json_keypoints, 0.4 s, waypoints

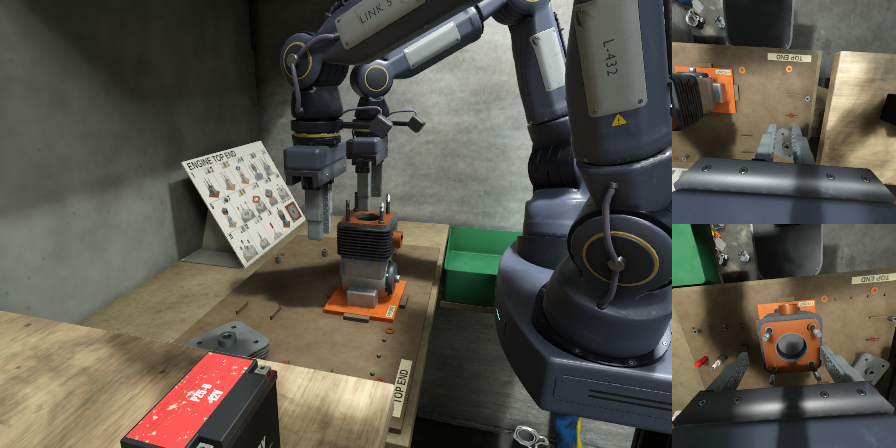R 427 -64 1026, -1 0 -100, -1 100 0, 102. L 442 193 1045, 0 0 -100, 3 100 0, 21. Base. Camera 242 742 1242, 29 -91 -31, -95 -30 -1
{"right": {"points": [427.8, -64.1, 1146.2, 427.2, -124.5, 1026.0, 426.3, -2.9, 1026.4]}, "left": {"points": [442.1, 192.7, 1165.1, 442.5, 213.7, 1045.1, 441.1, 172.5, 1045.0]}, "base": [0.0, 0.0, 0.000]}

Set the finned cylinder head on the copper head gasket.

{"right": {"points": [421.0, -151.1, 1170.7, 420.8, -211.5, 1050.5, 419.9, -89.9, 1050.9]}, "left": {"points": [531.0, 202.7, 1124.4, 541.3, 247.3, 1004.5, 521.2, 158.4, 1004.3]}, "base": [0.1, 0.0, 0.000]}
